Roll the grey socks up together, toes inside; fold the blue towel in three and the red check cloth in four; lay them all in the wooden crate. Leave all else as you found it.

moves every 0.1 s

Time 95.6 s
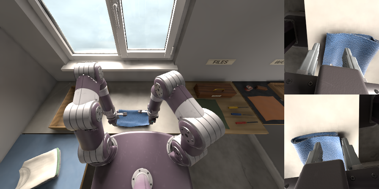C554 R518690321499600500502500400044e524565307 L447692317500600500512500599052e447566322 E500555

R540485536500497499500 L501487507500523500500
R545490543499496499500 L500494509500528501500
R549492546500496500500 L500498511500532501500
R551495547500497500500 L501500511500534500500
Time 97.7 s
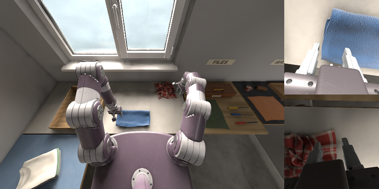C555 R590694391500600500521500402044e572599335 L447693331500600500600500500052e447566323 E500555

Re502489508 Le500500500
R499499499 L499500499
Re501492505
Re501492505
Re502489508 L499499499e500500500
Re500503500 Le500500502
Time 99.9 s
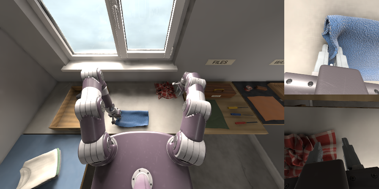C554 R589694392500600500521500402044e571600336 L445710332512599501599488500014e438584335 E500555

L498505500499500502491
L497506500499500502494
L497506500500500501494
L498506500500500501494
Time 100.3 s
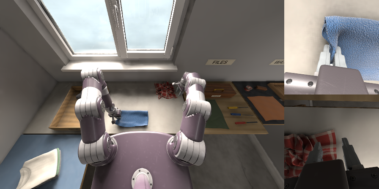C554 R589694392500600500521500402044e571600336 L445710332512599501599488500011e438583335 E500555

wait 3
L497506500
L497505500
L498503500
L498500500
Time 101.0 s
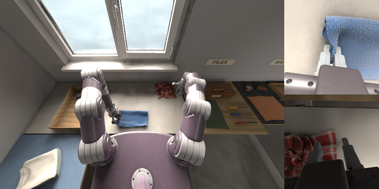C554 R589694392500600500521500402044e571600336 L445709332511599500599489500011e438583335 E500555

L498496500
L498490500
L499489499
L499493499500500500495
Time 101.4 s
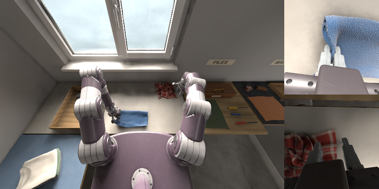C555 R589694391500600500521500402044e572599335 L445706332510599500599490500009e439579333 E500555

hold
hold
hold
hold
hold
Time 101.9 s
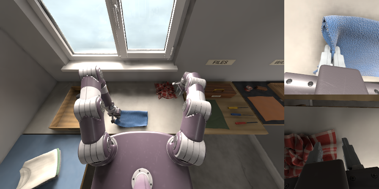C555 R589694391500600500521500402044e572599335 L445706332511599500599489500008e439579333 E500555

L500496498502500501500
L500491498503500503500
L500485497504500504500
L501479497505499504500
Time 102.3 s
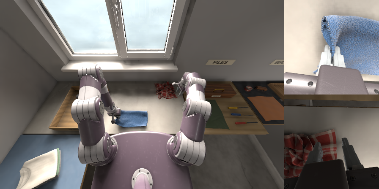C555 R589694391500600500521500402044e572599335 L446701331506600505600494500008e441575330 E500555

L501472498505499503500
L500466499504499503500
L499458500504498503500
L498452501504497503500
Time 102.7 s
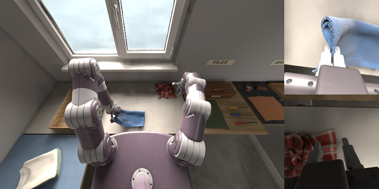C555 R589694391500600500521500402044e572600335 L446685331502599512600498502008e445561321 E500555

L497446502503496503500
L496442503501495503500
L494441505500494501500
L490440509499492499500
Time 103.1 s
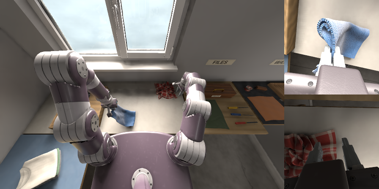C554 R589694391500600500521500402044e572600335 L444660333498599514600500510008e448541300 E500555

L486442512499489498500
L483446515500486498500
L479448519502483498500
L476450521504481498500
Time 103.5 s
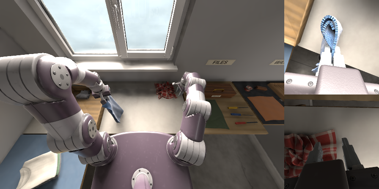C554 R589694391500600500521500402044e572600335 L437637340499599516595497530008e448533283 E500555

L473454524506478499500
L470457527507476499500
L467464529508474498500
L463470532510471497500
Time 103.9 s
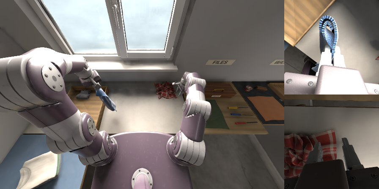C554 R589694391500600500521500402044e572600336 L424620352494597525578489561007e447532279 E500555

L461477534510470497500
L460480536510470497500
L459486537509471496500
L458491537509473496500
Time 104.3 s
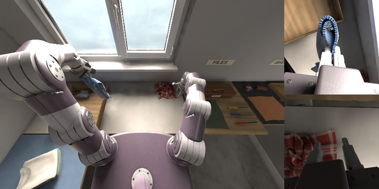C554 R589694391500600500521500402044e572600335 L407613368487594533545476586007e441535288 E500555

L457498537508475497500
L459505536507478497500
L463512532506482497500
L467518528505485497500
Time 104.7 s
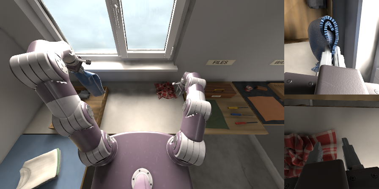C555 R590694391500600500521500402044e572600335 L390616382482592536517467593007e433543301 E500555

L472523521502487497500
L477528514500490497500
L482532505498494498500
L486536497496496498500
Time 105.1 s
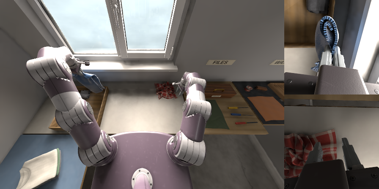C555 R590694391500600500521500402044e572599335 L381629387482593532504468595007e425552311 E500555

L492538488493498497500
L497540481492499496500
L499540474491499495500
L500539469491499495500
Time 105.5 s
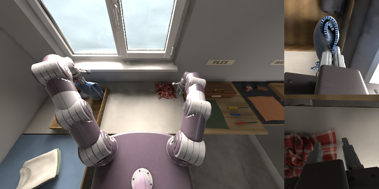C555 R590694391500600500521500402044e572599335 L379646379488597521501479598007e420559314 E500555

L500537467491500495500
L500537464491500495500
L500536463491500496500
L500534463492500497500
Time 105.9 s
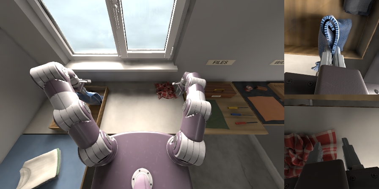C555 R590694391500600500521500402044e572599335 L379662364494599509500491600007e416562314 E500555

L501535463494499497500
L500535464495499497500
L500535465495500498500
L500536465496500498500
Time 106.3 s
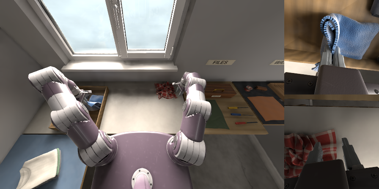C555 R590694391500600500521500402044e572600335 L379678349498600503500497600007e410567314 E500555

L500536467
L500535469498500499500
L500531473
L500528476
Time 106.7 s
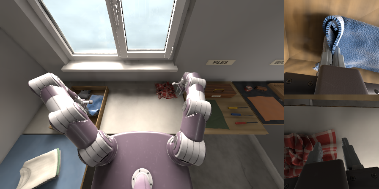C555 R590694391500600500521500402044e572600335 L379693337500600501500499600007e404574313 E500555

L500524480
L500521483
L501517487
L501513490499500500500
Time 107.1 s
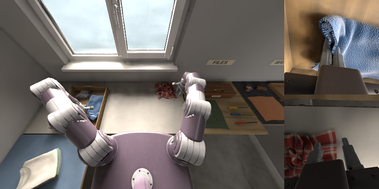C555 R590694391500600500521500402044e572600335 L379702331500600501500499600007e400580312 E500555

L500508493
L500505496
L501502497
hold
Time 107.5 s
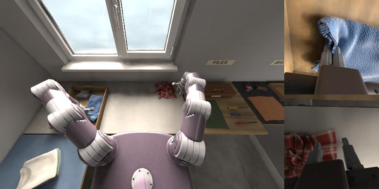C554 R590694391500600500521500402044e572600335 L379704330500600501500499600007e399582312 E500555

hold
hold
L501500499499500500540
L501500499499500500540
L500500499500500500533
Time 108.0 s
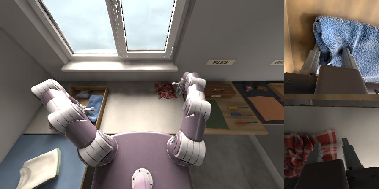C555 R590694391500600500521500402044e572600335 L379704329500600500500500600047e399582312 E500555

hold
hold
hold
L501499498
L501499495
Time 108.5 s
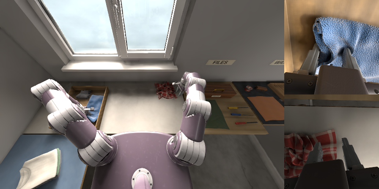C555 R590694391500600500521500402044e572600335 L379704329500600500500500600050e399582312 E500555

L500496492
L500491489
L500482488
L500472488
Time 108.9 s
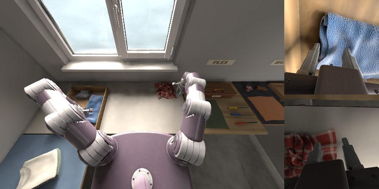C555 R590694391500600500521500402044e572600335 L379699325500600500500500600050e399578309 E500555

L503463491
L508457496499500499500
L517459503499500498500
L529466510500500496500
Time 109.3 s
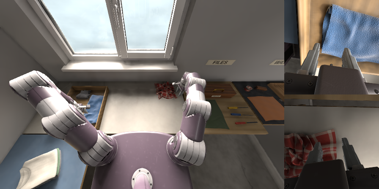C554 R590694391500600500521500402044e572600336 L384682325501600500500500600050e406564304 E500555

L543477516500500495500
L554488520499500494500
L561496523500500493500
L564499524500500492500
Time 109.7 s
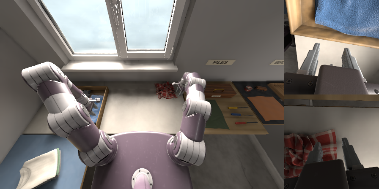C555 R590694391500600500521500402044e572600335 L407678334509600500500500600050e418558308 E500555

L565500524500500492500
L565501523500500492500
L565502524501500492500
L566503524501500492500
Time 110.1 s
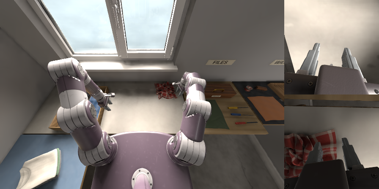C555 R589694391500600500521500402044e572600335 L435679345519598500500500600050e432559317 E500555

L564504524500500492500
L563505524500500492500
L564505525501500492500
L565506525501499492500
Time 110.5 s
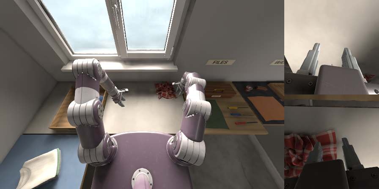C555 R589694391500600500521500402044e572599335 L462681356528596499500501600050e446563323 E500555

L565507525501500492500
L565507524501500492500
L565508524501500492500
L563509524501500492500
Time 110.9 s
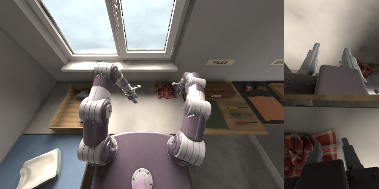C555 R589694391500600500521500402044e571599335 L489685366538593499500501600050e460571329 E500555

L563510524501499492500
L563511523501499492500
L563511524501500492500
L563512524501500492500
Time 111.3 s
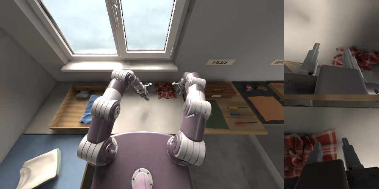C555 R589694391500600500521500402044e571599335 L515690377546589499500501600050e473585333 E500555

L558511521501500493500
L551510518501500493500
L540508514501499494500
L527505510501499496500
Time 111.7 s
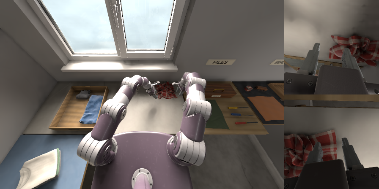C555 R589694391500600500521500402044e571599335 L535694385553585500500501600050e482601335 E500555

L515502505501500497500
L506500501
hold
hold
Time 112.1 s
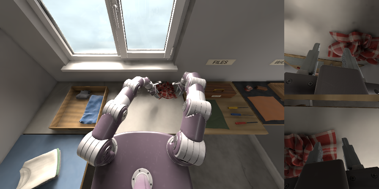C555 R589694391500600500521500402044e571599335 L538695386554584500500500600050e484605335 E500555

hold
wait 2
R498498498 L498499499
hold
hold
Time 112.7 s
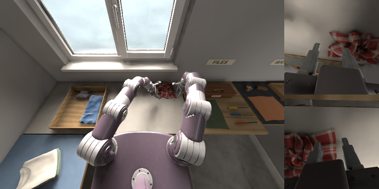C555 R589694391500600500521500402044e571599335 L537695386554584500500500600050e484605335 E500555

hold
R498506500 L503505499500500500494
R497514501 L508512499
R496525502 L513521500
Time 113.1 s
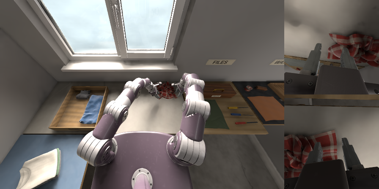C555 R588698392500600500521500402044e571602336 L540699387554584500500500600044e485609335 E500555

R496531503 L517526500
R497529501 L516524499
R498523500 L512519499
R498513499 L507511498
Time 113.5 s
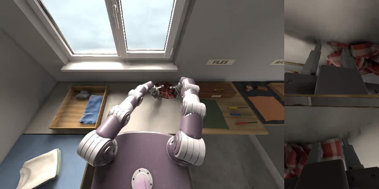C555 R587711392500600499521499402044e570614336 L546709387554584500500500600044e487626332 E500555

R498506499 L503505498
R499501499
hold
R499501499 L499501498
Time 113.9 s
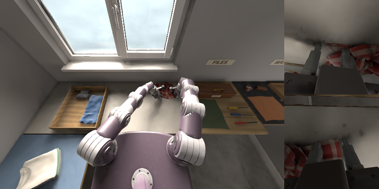C554 R588711393500600500521500402044e571616337 L547709387554584500500500600044e488630331 E500555

hold
L499501497
hold
hold
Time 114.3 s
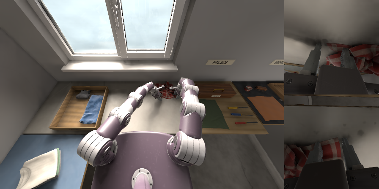C554 R588711393500600500521500402044e571616337 L547709387554584501500499600044e488630331 E500555

R499501498500500500460 L499501497499500500460
R499501498500500500460 L499501497499500500460
R499501498499500500465 L499501497499500500461
L498502497
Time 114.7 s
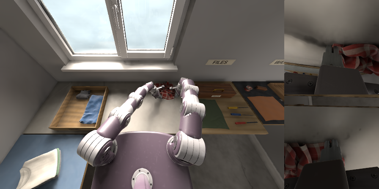C554 R588711393500600500521500402003e571616337 L547709388554584500500500600002e488631331 E500555

hold
R499501498500500500500
hold
hold
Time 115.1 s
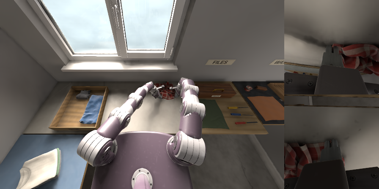C554 R588711393500600501521500402003e571616337 L547709388554584500500500600002e487632331 E500555

Re500499502
hold
L498501497
R499500498
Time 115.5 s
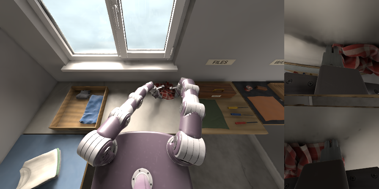C554 R588711393500600500521500402003e571615337 L547709387554584500500500600002e487632331 E500555

R499499498 L498500497
R499497498 L498497497
R499493498 L498494497
R499488498 L498489498
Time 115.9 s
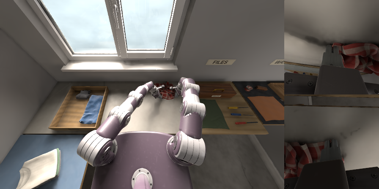C555 R587710392500600500521500402002e571613337 L547708387554584500500500600002e488628331 E500555

R499485498 L498485498
R498490498 L498489497
L499495498
hold
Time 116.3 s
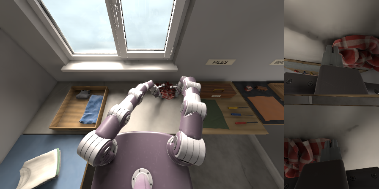C555 R587707392500600500521500402002e571610337 L547704387554584500500500600002e488622332 E500555

hold
hold
R498495497 L497496497501500502500
R496492496 L494494496501500504500
